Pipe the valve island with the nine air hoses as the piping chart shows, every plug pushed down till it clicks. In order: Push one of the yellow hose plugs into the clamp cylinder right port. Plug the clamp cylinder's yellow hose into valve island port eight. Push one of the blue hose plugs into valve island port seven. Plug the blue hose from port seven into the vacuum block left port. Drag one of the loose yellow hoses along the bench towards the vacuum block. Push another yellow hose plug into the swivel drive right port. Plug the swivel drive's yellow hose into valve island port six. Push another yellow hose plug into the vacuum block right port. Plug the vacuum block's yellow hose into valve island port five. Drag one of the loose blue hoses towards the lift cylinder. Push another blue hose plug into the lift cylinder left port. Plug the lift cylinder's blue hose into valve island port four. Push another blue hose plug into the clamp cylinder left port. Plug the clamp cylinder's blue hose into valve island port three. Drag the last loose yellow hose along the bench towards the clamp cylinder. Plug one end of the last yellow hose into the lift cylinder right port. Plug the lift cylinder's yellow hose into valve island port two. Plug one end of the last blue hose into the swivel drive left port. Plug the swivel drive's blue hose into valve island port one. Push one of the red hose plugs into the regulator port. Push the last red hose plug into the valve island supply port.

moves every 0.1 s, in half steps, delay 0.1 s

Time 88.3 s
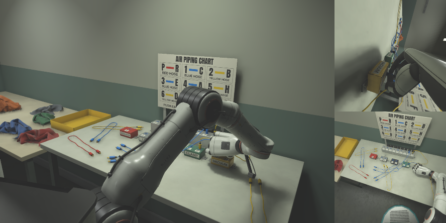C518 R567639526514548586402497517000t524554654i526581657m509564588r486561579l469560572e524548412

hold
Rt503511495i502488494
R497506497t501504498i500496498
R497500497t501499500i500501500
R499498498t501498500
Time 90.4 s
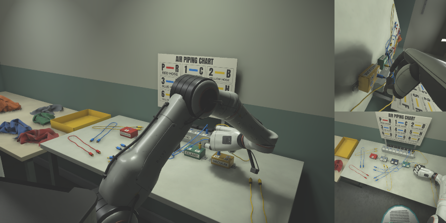C518 R565628516514549586402497517009t524545655i525589657m508562605r486557594l470556584e520539405

R482478417495512507500
R471476397492514509500
R454482414486508514500
R438494452479500519500
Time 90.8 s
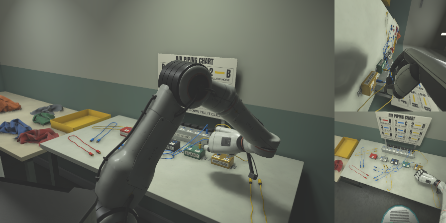C518 R561624498518554582404492526009t524545655i525589657m509562605r486557594l470555584e513530395

R416506485470492524500
R397512506463488527500
R383514517457486527500
R377516517455484524500
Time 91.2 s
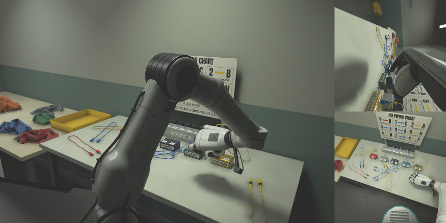C518 R538627495500576565405480524009t524545655i525589657m509562606r486557594l470555584e504525395

R375516517452482521500
R373516518450482517500
R371518519450484512500
R369520519451486506500
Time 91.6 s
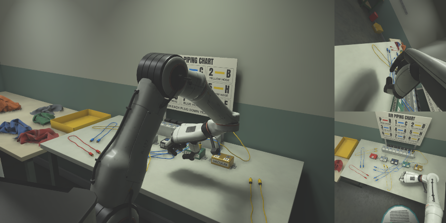C518 R514632497486592537405477521009t524545655i525589657m509562606r486557594l470555584e500526401

R369518519452486501500
R369518519452486495500
R371520519456488490500
R379520516462490487500
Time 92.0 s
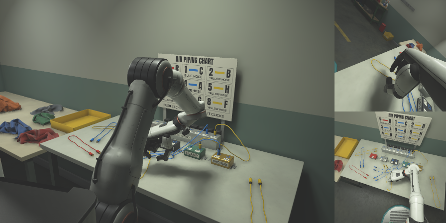C518 R485637499486599499403487518009t524545655i525589657m509562606r486557594l470555584e492529413

R401516511472494487500
R427514508480496491500
R458518503488498494500
R483524501494500499500
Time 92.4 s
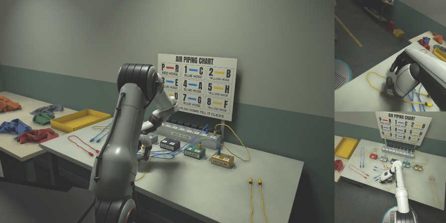C518 R466641501497597476401501514009t524545655i525589657m509562606r486557594l470555584e482535425

R497522500497502503500
R502514499
R502506499
hold
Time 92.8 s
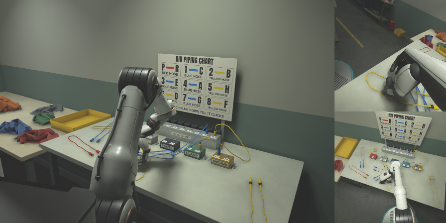C518 R465645501496597474401500515009t524545655i525589657m509562606r486557594l470555584e482537427

hold
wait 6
R502498496
hold
R503500497
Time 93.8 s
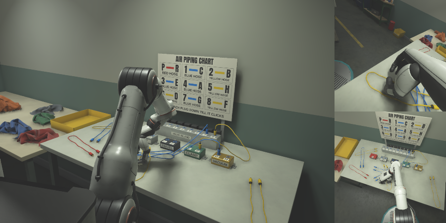C518 R465645501496597475401500515009t524545655i525589657m509562606r486557594l470555584e482537426

R502500499
hold
R500498497
R500502487
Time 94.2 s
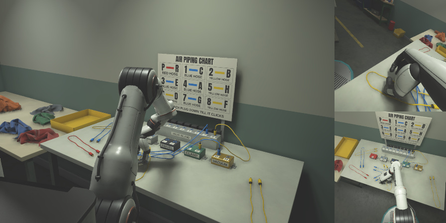C518 R465645501496597475401500515009t524545655i525589657m509562606r486557594l470555584e482537427

R499508480
R500512477498498501500
R500512477
R500516484500500500500
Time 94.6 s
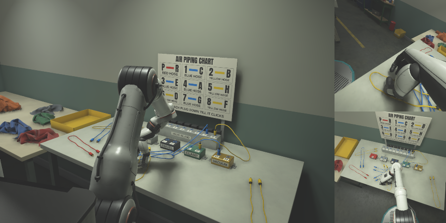C518 R465648497496596474401500514009t524545655i525589657m509562606r486557594l470555584e482536426

R499518493
R502516499
R502514499
R502510499
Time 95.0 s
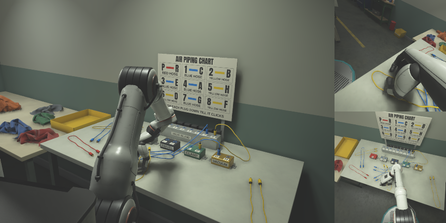C518 R465651496496597474401500515009t524545655i525589657m509562606r486557594l470555584e482537426

R500508497
hold
R500504497t500499500
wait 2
Rt500503501i500497501
Rt500504501i500496501
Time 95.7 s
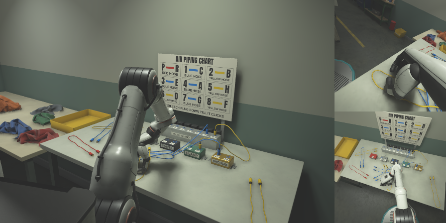C518 R465652496496597474401500515008t525545654i525588656m509562606r486557594l470555584e482537427

Ri500496501
R500504497t499503500i500495500
Ri500495500
Rt499502500i500495500
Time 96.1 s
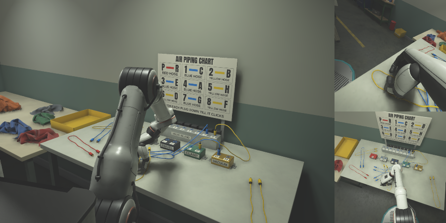C518 R465653496496597474401500515000t525550654i526582656m509561605r486557594l470555584e482537427

Rt500502501i501496501
Rt500503501i501496501
Rt500503501i500496501
Rt500503500i500496500
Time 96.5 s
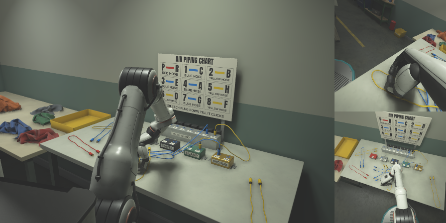C518 R465652496496597474401500515000t525553654i527577657m509561605r486557594l470555584e482537427

Rt500503500
Rt499503500
Rt499503501i500496500
Rt499503501
Rt500503501
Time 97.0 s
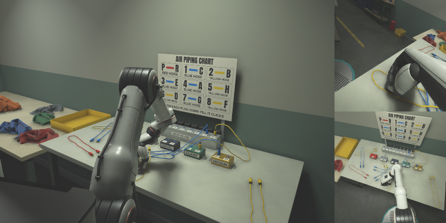C518 R465652496496597474401500515000t525556654i527574657m509561605r486557594l470555584e482537427

Rt500501499
Rt500506497i501493496m500500496r500501496l500501497
Rt501509495i502490494m500499495r500500496l501500496
Rt501511495i502489494m500500495r500500496l501501496
Rm500500495r500500496l501501496
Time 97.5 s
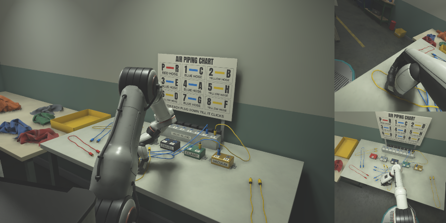C518 R465652496496597474401500515000t525556654i527574657m509561602r486557591l470556582e482537427

Ri502490494m500500495r500500496
Rm500500496r500501496l500501497
Rm500500496r500501496l500501497
Rt501510495m500500496r499501496l500501497
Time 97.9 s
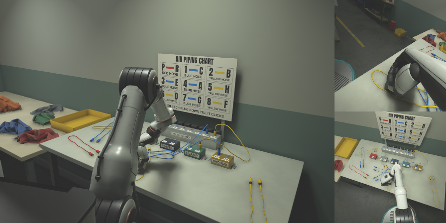C518 R465652496496597474401500515000t525556654i527574657m509561596r486558585l470558577e482537427

Rm500500496r499501496l500501497
Rm500501497l500501497
R500500497m500502498r500502498
R500494497m500502498r500502498
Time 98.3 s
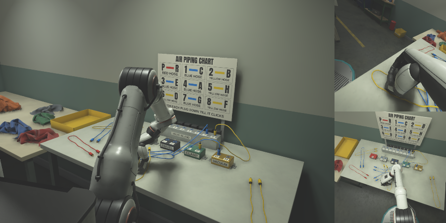C518 R465652496496597474401500515000t525556654i527574657m509562591r486559581l469559574e482537427

R500486497
R500474497r499502499
R500464497t500507497i501493496
R500458497t500504498i501495497
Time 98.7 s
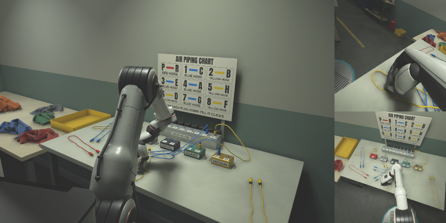C518 R465649496496597474401500515000t525556654i527574657m509564589r486561580l469559572e482536425

R502458499
R502476499
Rt500505498
R500500497
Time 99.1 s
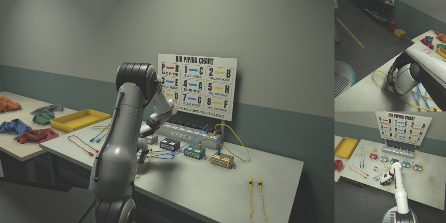C518 R465642496496597475401500515000t525556654i527574657m509564589r485561580l469559572e482534423

hold
hold
hold
hold
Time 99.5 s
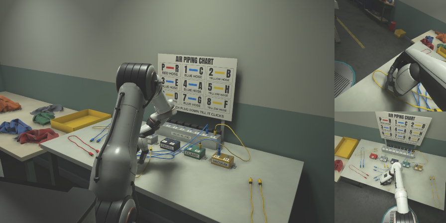C518 R465642496496597474401500515000t525556654i527574657m509564589r485561580l469559572e482534423

R498498491
R498496481
R495494468
R493492457
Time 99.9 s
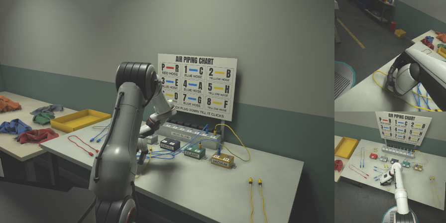C518 R465642494496597474401500515000t525556654i527574657m509564589r485561580l469559572e481533422

R493486449
R492480445
R492476445i501494497
R491474448t501507497i502493496
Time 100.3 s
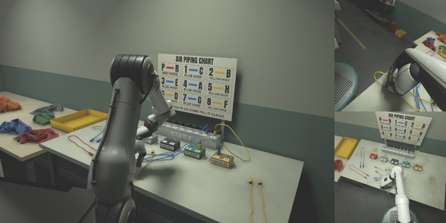C518 R463640484496597475401500515000t525556654i527574657m509564589r485561580l469559572e480527413

R491468451t501508496i502492495
R491464454t501509496i502491495
R490458456t500510495i501490494
R491456461i501489494
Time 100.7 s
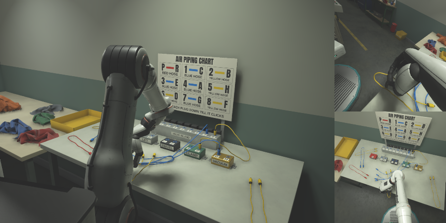C518 R461632473496597475401500515000t525557655i528574657m509564589r485561580l469559572e477520400

R492450465
R493446469t501511495
R493442472i502489493
R494440474
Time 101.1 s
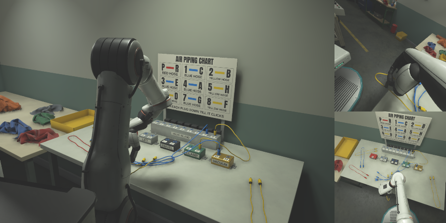C518 R459621466496597475401500515000t525557655i526573657m509564589r485561580l469559572e474516389

R495442478
R497448484
R497462490
R498476494
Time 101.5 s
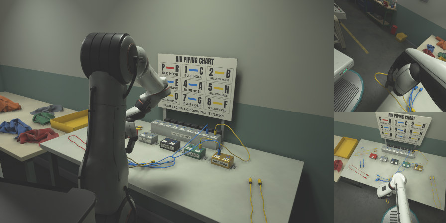C518 R458611462496597475401500515000t525557655i526574657m509564589r485561580l469559572e473515383

R500490497
Rt501508496i502492495r500500499
Rt500505497i501494496
hold
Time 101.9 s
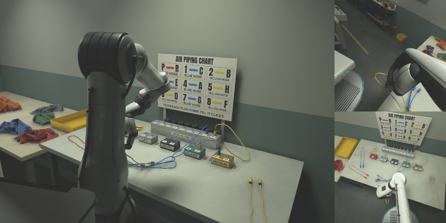C518 R458608461496597474401500515000t525557655i526574657m509564589r485561580l469559572e473514382

hold
hold
hold
R503492503
